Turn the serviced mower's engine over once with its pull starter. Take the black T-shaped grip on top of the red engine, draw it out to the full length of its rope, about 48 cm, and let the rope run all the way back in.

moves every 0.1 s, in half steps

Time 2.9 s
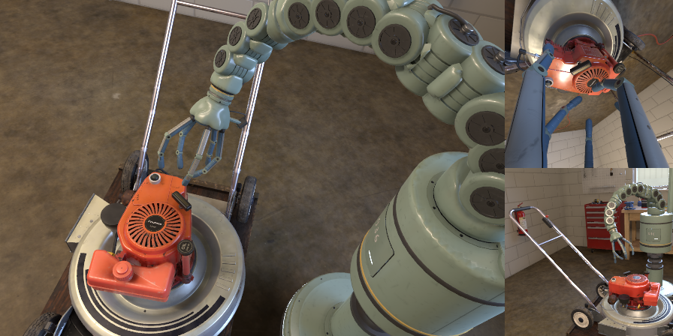C549 R481682396464582456453443433144t500390689i519494692m537551691r463551691l481494692e538578412

R512556508478520513500
R511548506482518510500
R507536505485512507500
R503522503491508506500
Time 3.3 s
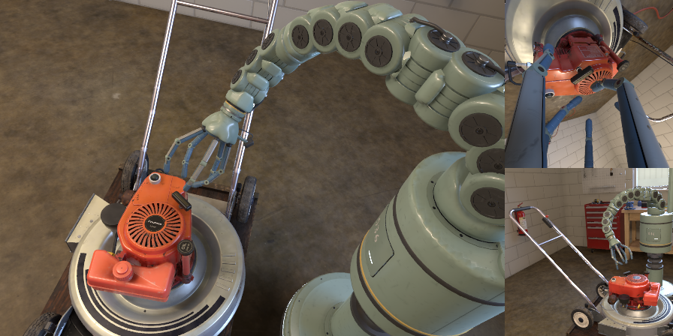C549 R482692397452572450450431448144t500390689i519494692m537551691r463551691l481494692e544592418

R502510502
hold
hold
hold
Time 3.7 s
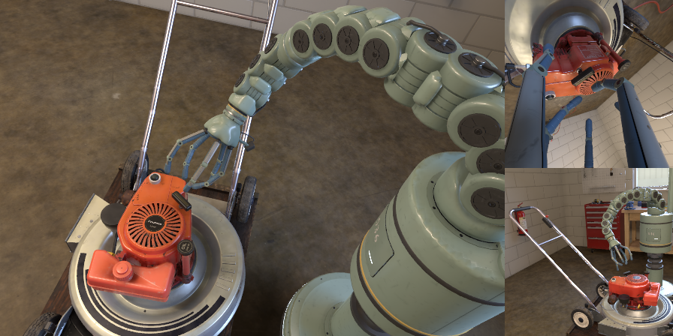C549 R483693397450571450450429449144t500390689i519494692m537551691r463551691l481494692e545594419

R500502500
R500512502
R502526502
R503542503
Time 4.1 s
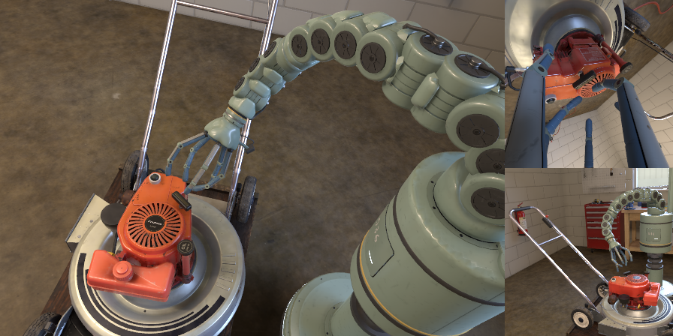C549 R483696397451571450450429450144t500390689i519494692m537551691r463551691l481494692e545597419

R501554504
R500560500
R499558496
R492546493
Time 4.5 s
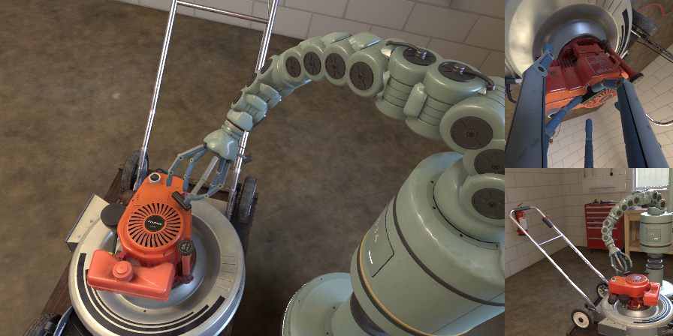C549 R483709398451571450450429449144t500390689i519494692m537551691r463551691l481494692e544608419

R492538490
R487522486
R487512486
R487506488
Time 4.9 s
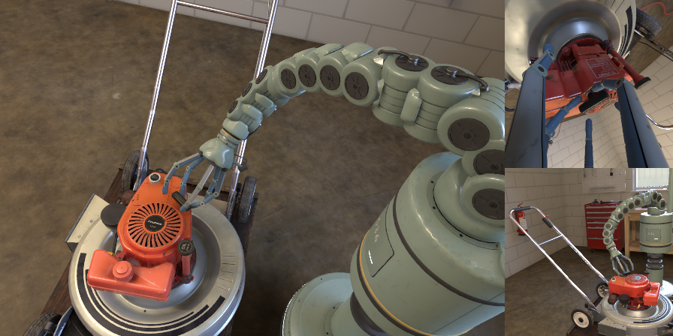C549 R480713395451571450450429449144t500390689i519494692m537551691r463551691l481494692e542614416

R490502490
R490500492
R492500493
hold
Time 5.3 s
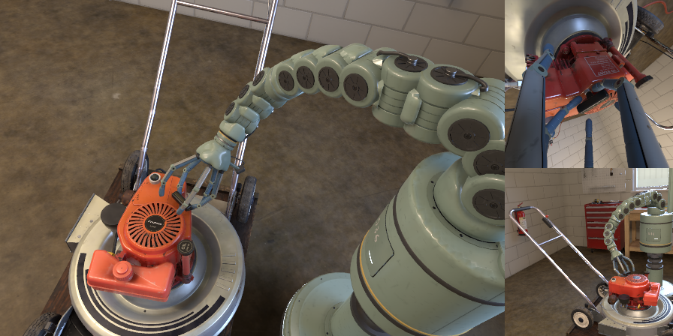C549 R478713393450571450450430449144t500390689i519494692m537551691r463551691l481494692e541614415

hold
hold
Rm489485500r511485500
Rm490486501r510486501
Rm491487501r509487501
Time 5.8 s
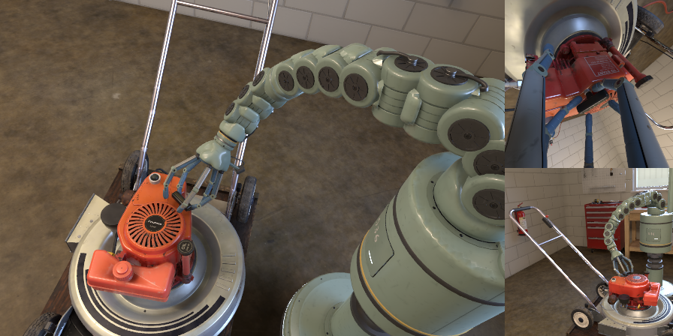C549 R478713393450571450450430449123t500390689i519494692m528538692r472538692l481494692e541614415

Rm492488500r508488500
Rm491488500r509488500
Rm491488499r509488499
Rm494491499r506492499
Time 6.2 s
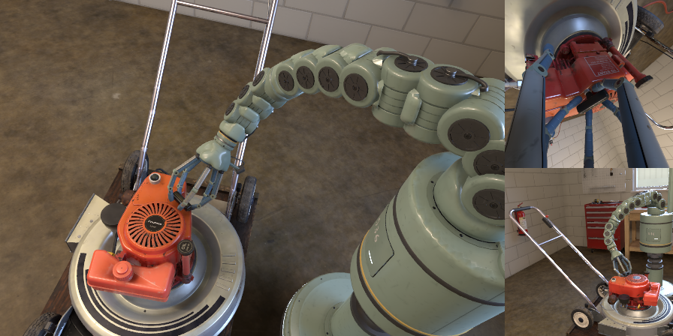C549 R478713393450571450450429449100t500390689i519494692m518524692r483524692l481494692e541614415

hold
Rm495493499r505493499
Rm493490498r507491498l500500499
Ri500500499m492488497r508489497
Rm491488496r508489496
Rm491488495r508489496
R502496502m492489495r508489495l501500500
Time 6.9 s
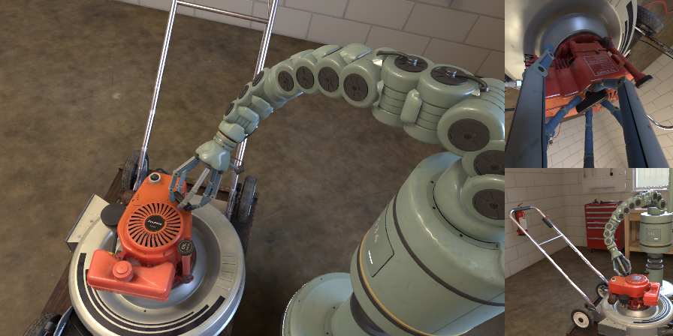C549 R478713393450571450450430449093t500390689i519494691m514520692r486520692l480494691e541614415

R502488502
R502474502
R502460502i499500501m501502500r499502500l502501500
R502450502m502503500r498503500l504501500
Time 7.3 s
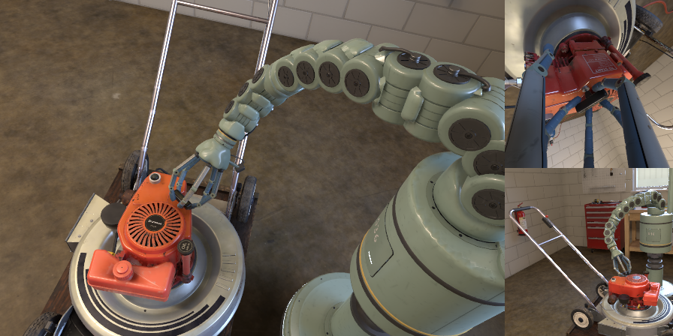C549 R478711393451572451450430449093t500390689i520493692m514520692r485520692l479493692e541610415

R500444502i498501501m502503499l506502500
R500444500i497501499m500500498r500500499l508503498
R502432502i495502498m498497498r502497499l510503496
R500430502i495501497m496494499r504495499l508503496
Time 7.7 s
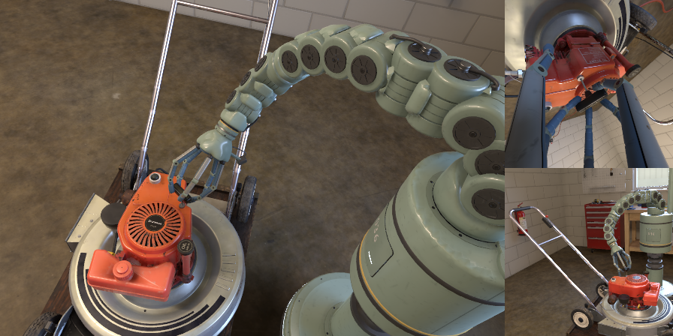C549 R479702393451571451450430449099t500390689i521493693m517523691r483523692l479493694e541601416

R500434502
R502442502i498501497m497496500r502497499l503501497
R502444502i497501497m496495500r503495499l504501497
R502444502i497501496m495493499r505494498l504501496
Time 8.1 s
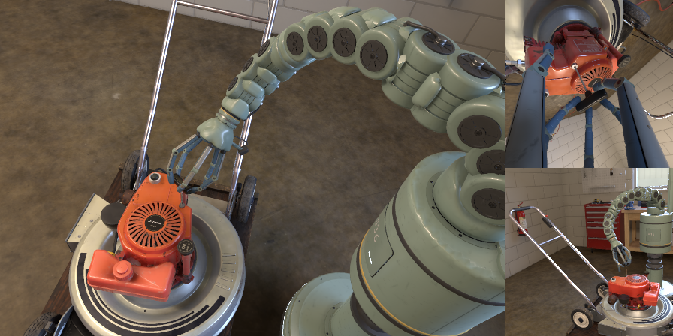C549 R478692393450571450450430449097t500390689i521493692m516522692r484522692l478493693e542592416

R502444502i496501496m494491498r506492498l505502496
R502444502i494502496m493491497r506491497l507502496
R503444503i493502497m493491496r507491496l509503496
R503444503
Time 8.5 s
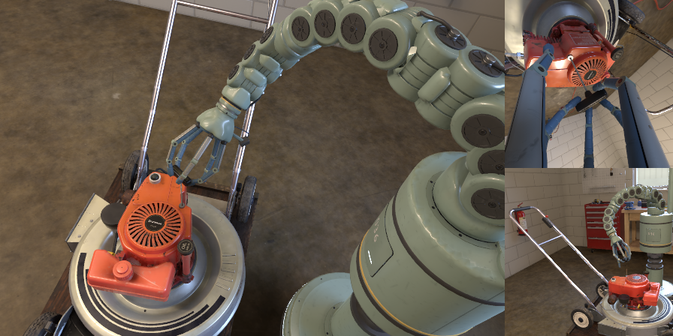C549 R478685393450571450450430449094t500390689i521493691m515520692r485521692l479493691e543585415

R505444503
R505442503
R505440503
R505438503
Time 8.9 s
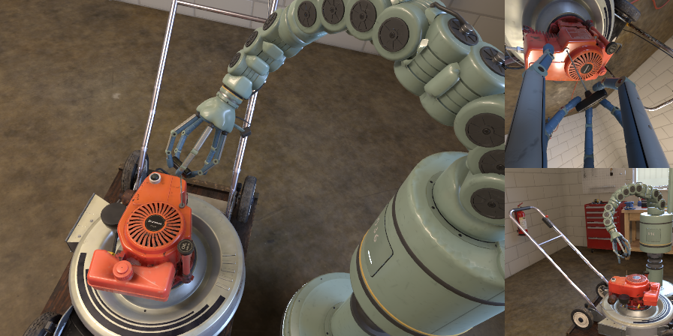C549 R478675393450571450450430449094t500390689i521493691m515520692r485520691l479493691e544577415

R505440503
R505446503
R505452503
R505464503
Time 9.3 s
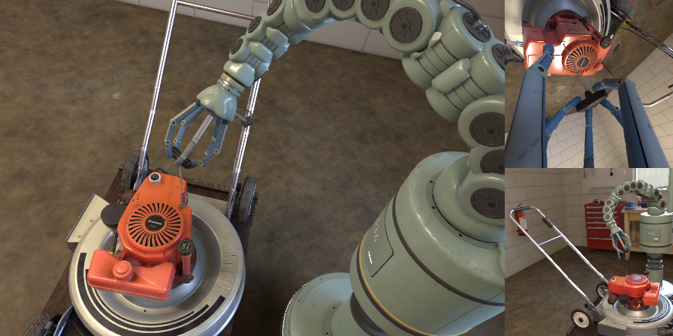C549 R478666393450571450450429450094t500390689i521493691m515520692r485520691l479493691e546570414

hold
hold
hold
Ri499500501m500500499r500500501l501500501
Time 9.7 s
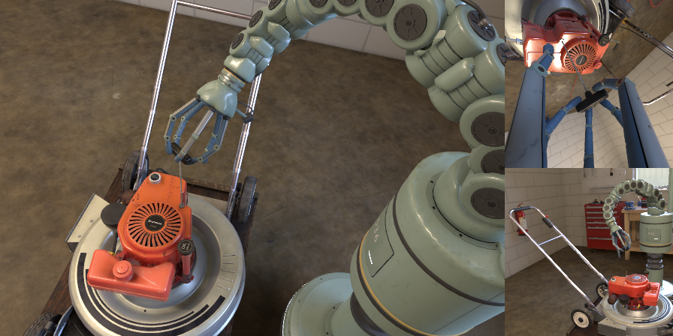C549 R478664393450571450450429450094t500390689i520493691m515520692r485520691l480493691e546568414

R505496505i498501502l502501502
R505488503i497501503r501499500l503501503
R504478501i495502501m498497498r502497499l505502501
R502466502i493502498m496494497r504495497l507502498
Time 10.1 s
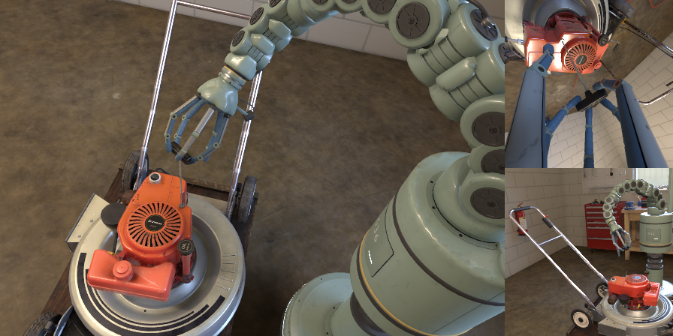C549 R479662393451571450450430449098t500390689i521493695m517523692r484522693l478493695e546567414

R502456502i495502496m494492497r505493496l506502496
R502446502
R502442502
R503442503i497501497m498497500r502497500l504501497
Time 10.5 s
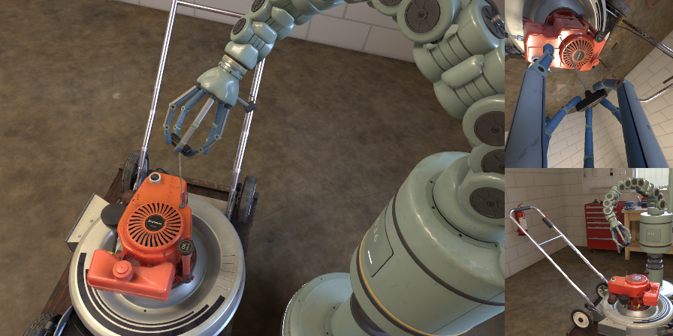C549 R478656393451571450450430449096t500390689i521493693m516522692r484522692l478493693e548561413

R502444502m497496500r503496499l503501497
R502446502i497501497m495494499r504495499l503501497
R502446502i495502496m494492497r505493497l504501496
R502446502i494502496m493491496r506492496l506502496
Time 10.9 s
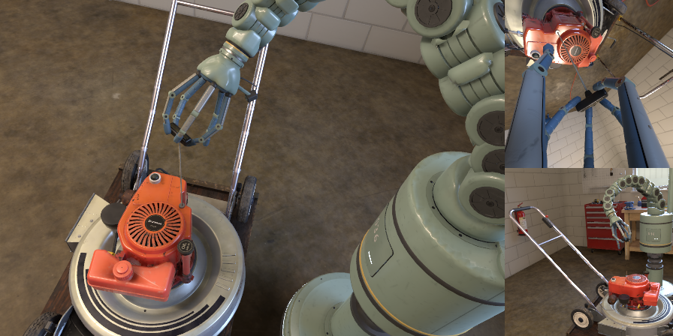C549 R478646393451571450450430449095t500390689i522493692m515521692r485521692l478493692e549555412

R502446502i492503496l508503496
R503446503
R505446503
R505448503
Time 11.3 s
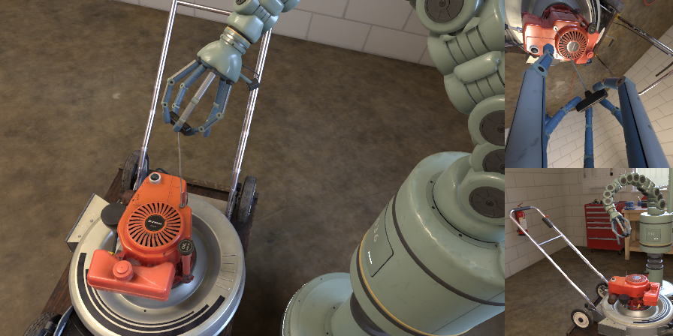C549 R478638393451571450450430450095t500390689i521493691m515521692r485521691l479493691e551550410

R505448503
R503446503
R505446503
R505448503
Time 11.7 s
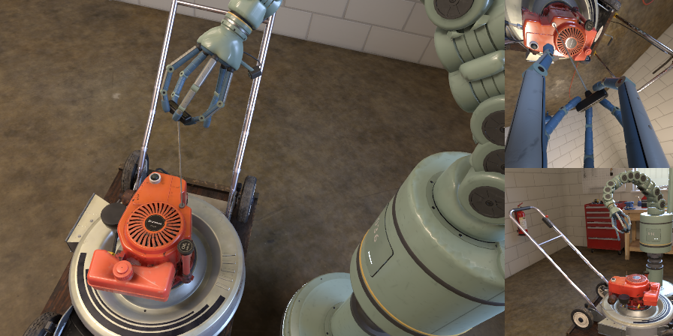C549 R478630393451571450450430449095t500390689i521493691m515521692r485521691l479493691e552544409

R505448503
R505450503
R505450503
R505450503
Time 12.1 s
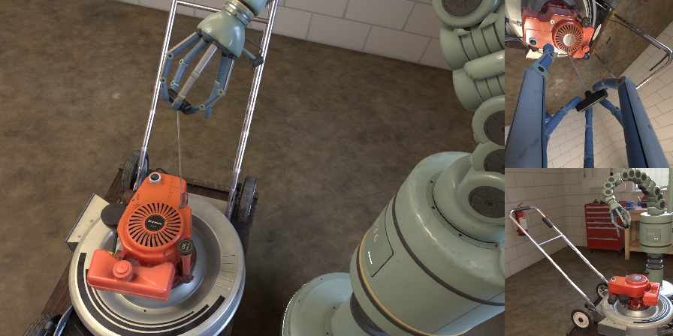C549 R478623393451571450450430450095t500390689i521493691m515521692r485521691l479493691e554540407

R505448503
R505448503
R503448503
R503448503
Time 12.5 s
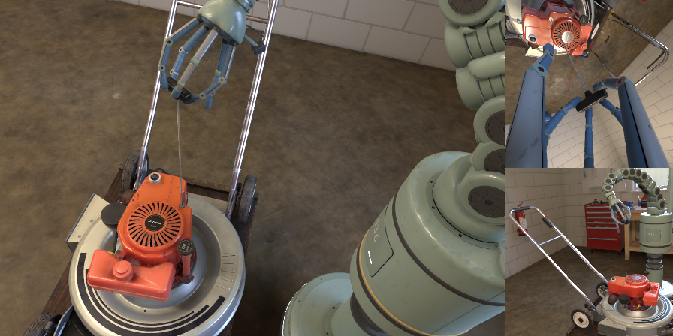C549 R478616393451571450450430449095t500390689i521493691m515521692r485521691l479493691e555536406

R505448503
R505448503
R505450503
R505452503
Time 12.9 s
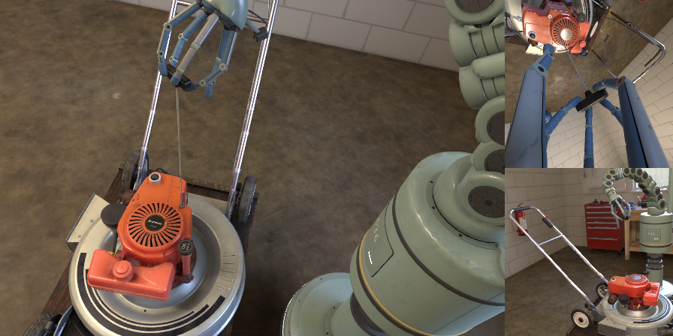C549 R478608393451571450450430449095t500390689i521493691m515521692r485521691l479493691e556532405

R505452503
R505452503
R505452503
R505454503
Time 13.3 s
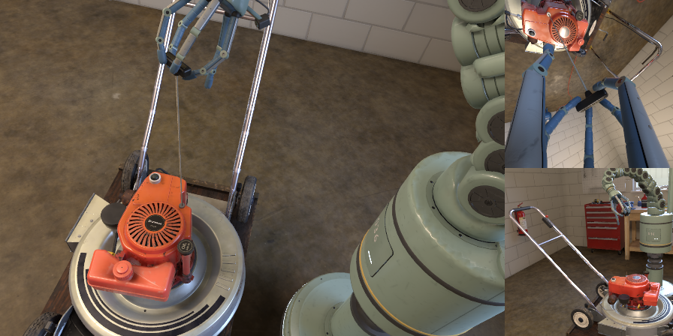C549 R478602393451571450450430449095t500390689i521493691m515521692r485521691l479493691e557529404

R505456503
R505460503
R505464503
R505468503
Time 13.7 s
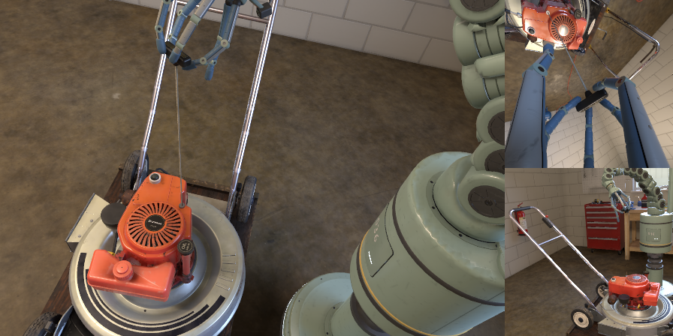C549 R478597393451571450450430449095t500390689i521493691m515521692r485521691l479493691e558527403

R505472503
R505474503
R505476503
R505476503
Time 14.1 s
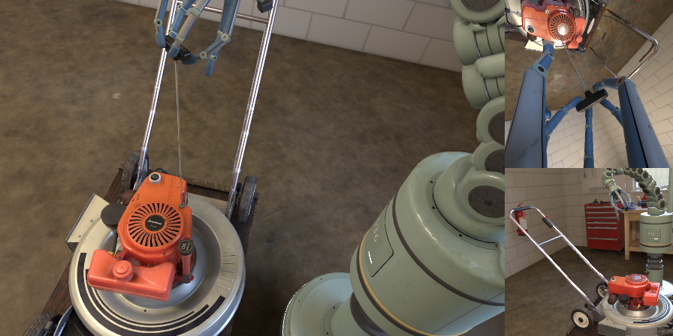C549 R478594393450571450450430450095t500390689i521493691m515521692r485521691l479493691e559526403

R503478503
R503478503
R505480503
R504486501
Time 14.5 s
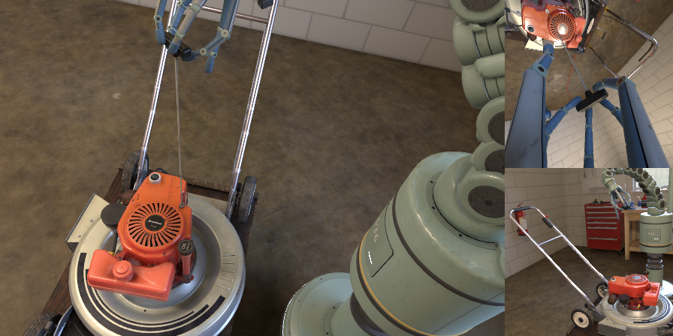C549 R478593393451571450450430450095t500390689i521493691m515521692r485521691l479493691e559525403

hold
hold
R505500503
R504518501
R503544503
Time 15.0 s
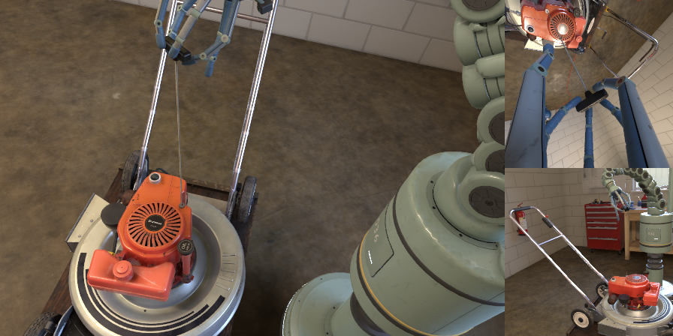C549 R478596393450571450450429450095t500390689i521493691m515521692r485521691l479493691e559526403

R503564503
R502586502
R502596502i497501501m499499499r501499500l502501501
R502596502i496501502r501499501l503501502
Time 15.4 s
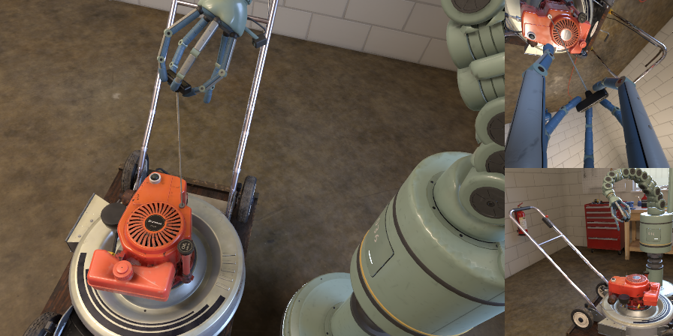C549 R478615393450570450450429450096t500390689i522493692m516522692r484522692l479493692e556534406

R502592500i494502502r502498501l504501502
R502592500i492503499m497496499r503496500l506502500
R502590498i489504496m496494498r504495498l508502497
R500594498i492503496m494492497r505493496l506502496
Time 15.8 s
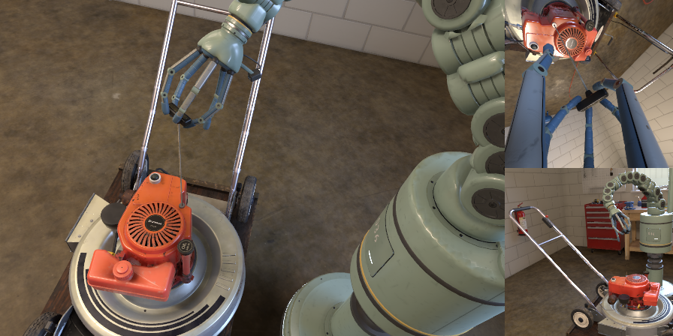C549 R478636393450571450450429450096t500390689i521493694m516522692r484521693l480493694e552546410

R502594498
R502594498
R502596500
R502594500e477566515
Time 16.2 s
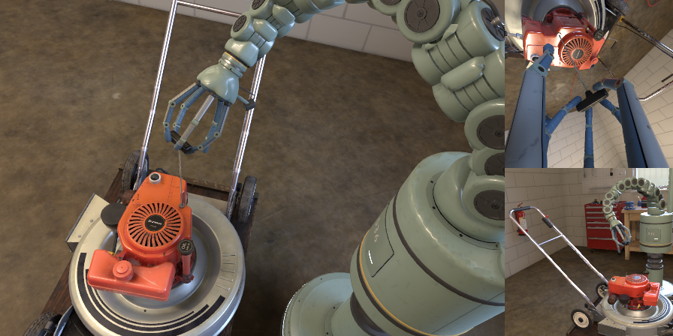C549 R478657393450571450450429450096t500390689i521493693m516522692r485521692l480493692e548561413

R502594500500500500500
R502594500
R502594498
R502592500
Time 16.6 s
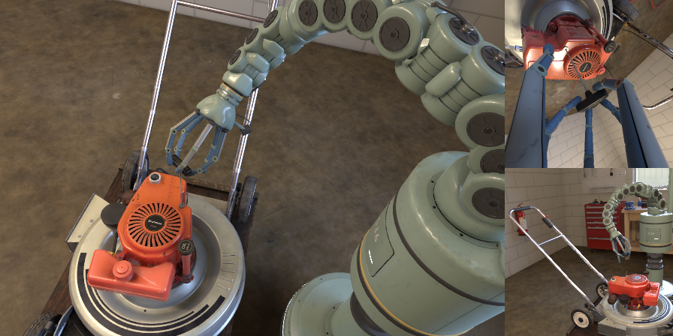C549 R478677393451570449450429450096t500390689i521493693m516521692r485521692l479493692e544578416

R502596500
R502594500
R502592500
R502584500e498576502
